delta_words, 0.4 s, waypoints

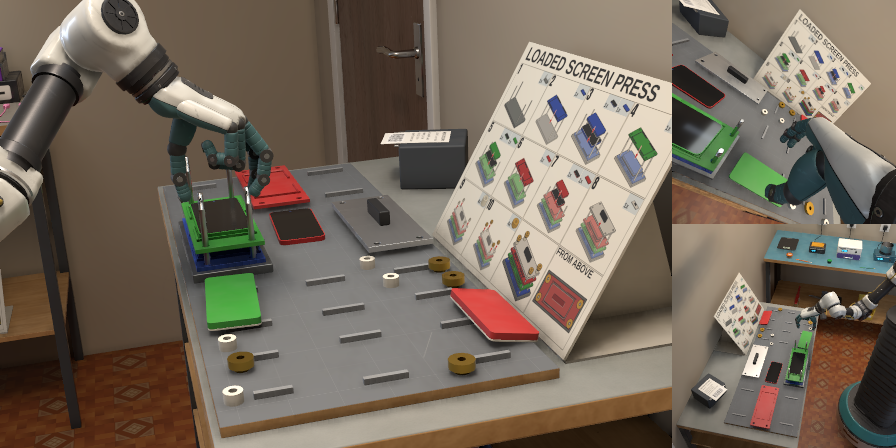R -158 310 1093, 0 100 -1, 99 0 17, 66, tips 15 7 125, 24 88 125, 6 88 125, -10 40 66, -21 39 60. Base. Camera 1327, -2 32 95, 100 7 0

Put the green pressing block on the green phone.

R right 4 down 68 near 31 tipaway 1 cw 1 open 2t500499500i500500500m500500500r500499500l500500500 B500500500
